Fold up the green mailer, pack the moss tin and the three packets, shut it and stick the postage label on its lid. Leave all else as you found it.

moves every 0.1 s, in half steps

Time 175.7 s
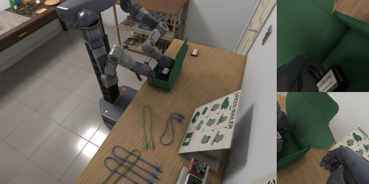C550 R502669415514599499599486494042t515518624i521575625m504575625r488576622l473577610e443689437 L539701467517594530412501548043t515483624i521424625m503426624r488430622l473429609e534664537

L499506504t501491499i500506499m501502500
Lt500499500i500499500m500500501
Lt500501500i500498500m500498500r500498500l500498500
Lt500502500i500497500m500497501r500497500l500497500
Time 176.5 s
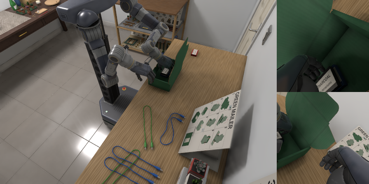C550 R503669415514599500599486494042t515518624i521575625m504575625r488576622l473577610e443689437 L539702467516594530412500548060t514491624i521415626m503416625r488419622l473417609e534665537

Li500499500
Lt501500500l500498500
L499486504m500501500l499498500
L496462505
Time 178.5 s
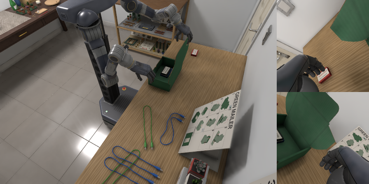C550 R503668415514599499599486494042t515518624i521575625m504575625r488576622l473577610e443689437 L576677517505599510410500544062t515492624i521415626m504415625r488415622l473412609e531663591

L598506518490498504500e506490500
L600506519490498504500e512486496
L588520518490498503500e509494493
L568540512493498501500e502506490
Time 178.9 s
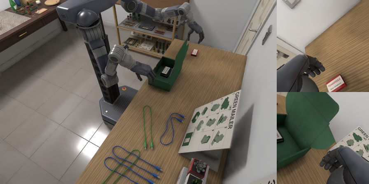C550 R503669415514599499599486494042t515518624i521575625m504575625r488576622l473577610e443689437 L598680521501600502410500543062t515492624i521414626m504415625r488415622l473412609e533661590

L541542506496498500500e497512490
L514522501
hold
hold
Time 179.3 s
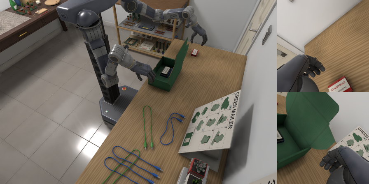C550 R503669415514599499599486494042t515518624i521575625m504575625r488576622l473577610e444689437 L603685522500600500409500542062t515492624i521415626m504415625r488415622l473412609e532663590

hold
hold
L499500497
L497500497
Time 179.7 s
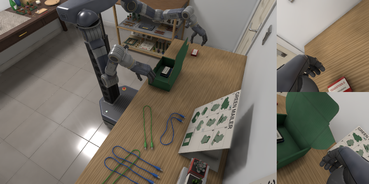C550 R503669415514599499599486494042t515518624i521575625m504575625r488576622l473577610e444689437 L603686522500600500409500542062t515492624i521414626m504415625r488415622l473412609e532663589

L497500497
hold
hold
hold
L497532501500502500500
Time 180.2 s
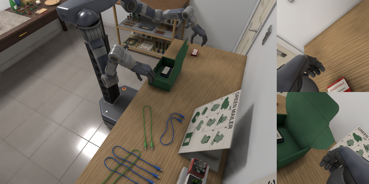C550 R503669415514599499599486494042t515518624i521575625m504575625r488576622l473577610e444689437 L603686522500600500409500542062t515492624i521414626m504415625r488415622l473412609e532663589

L498566499
L500572500
L500560500
L497552501e486516499
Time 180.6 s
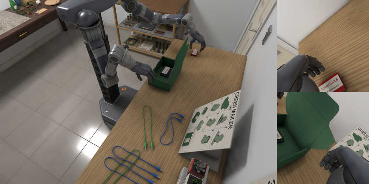C550 R503669415514599499599486494042t515518624i521575625m504575625r488576622l473577610e444689437 L604700521500600500410500543062t515492624i521414626m504415625r488415622l473412609e528669588

L497544501500502500500
L497524501
hold
L498498499
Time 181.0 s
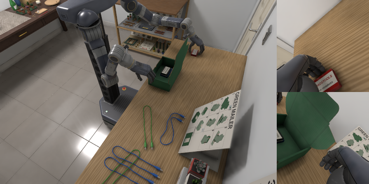C550 R503669415514599499599486494042t515518624i521575625m504575625r488576622l473577610e444689437 L603706521500600501410500544062t515492624i521414626m504415625r488415622l473412609e526671588

hold
Lt500495500i500504500m500504500r500504500l500505500
L497498501i500505500m500505500r500505500
Lt500495500m500505500r500505500l500505500
Lt500496500i500505500m500505500r500505500l500505500
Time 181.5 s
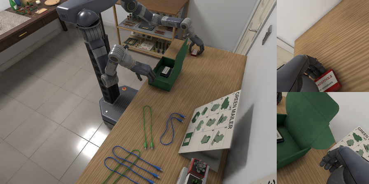C550 R503669415514599499599486494042t515518624i521575625m504575625r488576622l473577610e443689437 L603706521500600500410500544054t515488624i521419626m504419625r488419622l473417609e526671588

Lt500496500i500505500m500505500r500505500l500505500
Lt500496500i500505500m500505500r500505500l500505500
Lt499496500i500505500m500505500r500505500l500505500
Lt499496500i500506500m500505500r500505500l500505500
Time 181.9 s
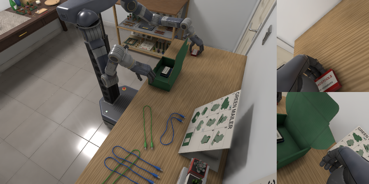C550 R503669415514599499599486494042t515518624i521575625m504575625r488576622l473577610e443689437 L603706521500600500410500544044t515484624i521425626m504425626r488425622l473424609e526671588

Lt500501500i500506500m500502500r500505500l500505500
Lt500497500i500502500r500505500l500504500
Lt501489498i500503499m500502499r500501500
Lt501481497i500506499m500504499r500502499
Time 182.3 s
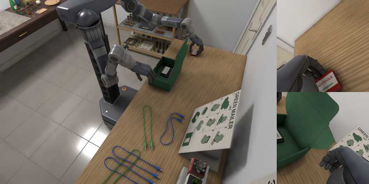C550 R503669415514599499599486494042t515518624i521575625m504575625r488576622l473577610e443689437 L603706521500600500410500544042t515484625i521427626m504427625r488429622l473429609e526671588

L497492501t501480496i500507498
L498456499i499510498m500506499l500502500
L498416499i499511498
L488402497t500482497e529460507
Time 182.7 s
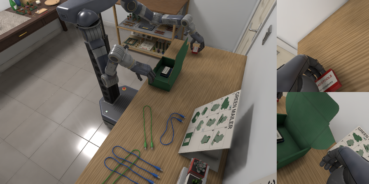C550 R503669415514599499599486494042t515518624i521575625m504575625r488576622l473577610e443689437 L603697521500600500410500544039t516482624i521427625m504427626r487428622l472430609e529668588

L474406496e525462508
L447428492e510482508
L422452486e496500509
L408474483500502500500e486512507
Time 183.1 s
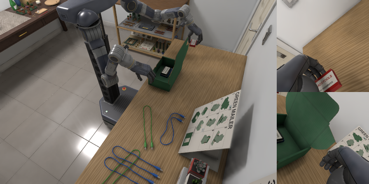C550 R503669415514599499599486494042t515518624i521575625m504575625r488576622l473577610e443689437 L593681519500600500410500544039t516482624i521427626m504427626r487428622l472431609e531664591

L402484480e483518504
L400490480499502502500e486518499
L401492478t499482496i500510498m501506498e491516494
L402492470501502503500e501510486
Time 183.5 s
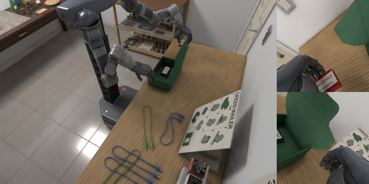C550 R503669415514599499599486494042t515518624i521575625m504575625r488576622l473577610e444689437 L572678515501600500411501545039t516482624i521427626m504427626r487428622l472431609e527668591

L409494459
L418496441500502500500
L429498429500502500500
L442500419e539488425
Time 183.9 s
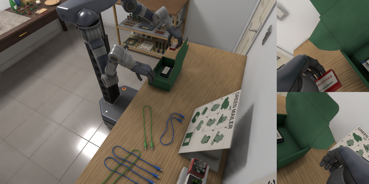C550 R503668415514599499599486494042t515518624i521575625m504575625r488576622l473577610e444689437 L554677503501600500411501546039t515482624i521427626m504428625r487428622l472431609e531669581

L451502413e537482418
L454504411499502502500e529484412
L454504411e521484409
L455502413
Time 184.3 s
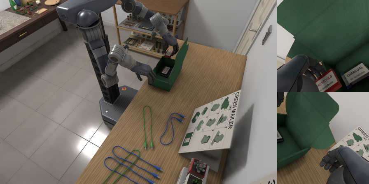C550 R503669415514599499599486494042t515518624i521575625m504575625r488576622l473577610e444689437 L544678483500600500412500547039t515482624i521427626m504428625r487428622l472431609e538665562

L456502411
L456502411
L455502413500502500500e494478412
L455506413e488476416
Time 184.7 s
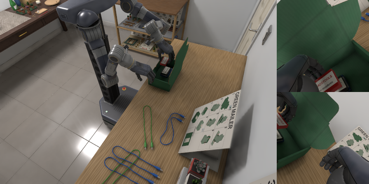C550 R503669415514599499599486494042t515518624i521575625m504575625r488576622l473577610e444689437 L534679463500600501412499547039t515482624i521427626m504428625r487428622l472431609e538661542

L460514417e481484423
L474542440e478506457
L490574466e480526492
L501590487e481536514
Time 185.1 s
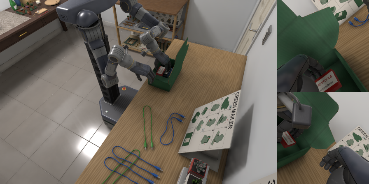C550 R502669415514599500599486494042t515518624i521575625m504575625r488576622l473577610e444689437 L529688449500600501412499548039t515482624i521427626m504428625r487428622l472431609e534661531

L505590498e483536521
L504574501
L501554503
L499528504t498482496i500510498
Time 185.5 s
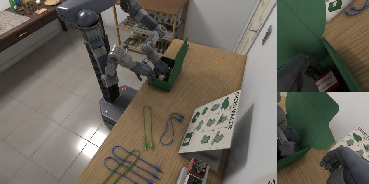C550 R503669415514599499599486494042t515518624i521575625m504575625r488576622l473577610e443689437 L530705448500600501412499548039t515482624i521427626m504428625r487428622l472431609e530668535

hold
L499502504
hold
Lt499486498i500507499m500504499r500501500
Lt500495500i500502500m500501500
Lt500501500i500499500m500499500r500499500l500499500
Lt500502500i500498500m500498500r500498500l500497500
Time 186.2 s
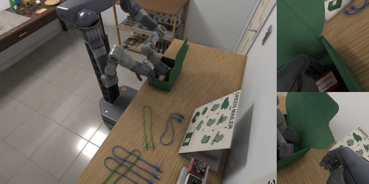C550 R502669415514599499599486494042t515518624i521575625m504575625r488576622l473577610e443689437 L530706448500600500412500548042t515483625i521426626m504427625r487427622l472431609e530668535

Lt500503500i500497500m500497500r500496500l500496500
Lt500504500i500496500m500496500r500495500l500495500
Lt500510500i500488500m500488500r500487500l500483500
Lt500511500i500486500m500486500r500486500l500481499
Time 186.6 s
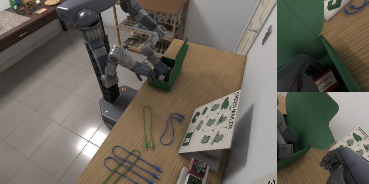C550 R503669415514599500599486494042t515518624i521575625m504575625r488576622l473577610e444689437 L529706448500600500412499548052t515488625i521421626m504421625r487421622l472422610e530669536

Lr500488500l500485498
hold
Lr500498500
hold
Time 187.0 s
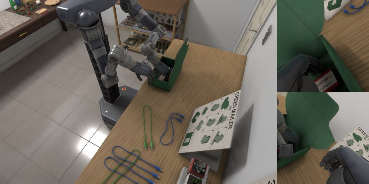C550 R503669415514599499599486494042t515518624i521575625m504575625r488576622l473577610e443689437 L529706449500600500412499548072t515497624i521410626m504410625r487409622l472408608e530669536

L499494502
L497474503
L494450504
L491426507e516470483
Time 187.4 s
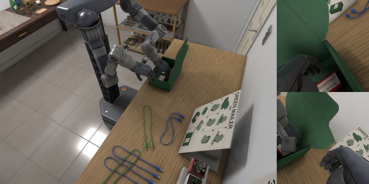C550 R503669415514599499599486494042t515518624i521575625m504575625r488576622l473577610e443689437 L529699449500600500412500548072t515497624i521410626m504410625r487409622l472407608e531667534

L489410511e519462480
L499414525501502498500e521468496
L511428543500504500500e522478520
L527456567500506500500e524496553
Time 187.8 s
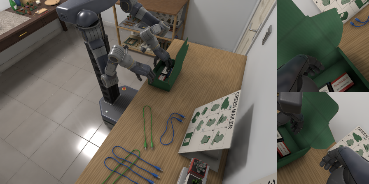C550 R502669415514599500599486494042t515518624i521575625m504575625r488576622l473577610e443689437 L530681455500600500413500550072t515497624i521410626m504410625r487409622l472407608e535660534

L539480585500508500500e521512582
L543492592502508501500e514518594
L543490591500508500500e506516597
L542492590500508500500e497516598
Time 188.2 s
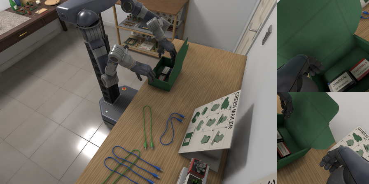C550 R503669415514599500599486494042t515518624i521575625m504575625r488576622l473577610e444689437 L540679475500600499416501555072t515497624i521410626m504410625r487409622l472407608e538664554

L542492590502508501500e491514598
L540492589502510501500e484512595
L542490590500510500500e476512594
L543490591500508500500e469512589
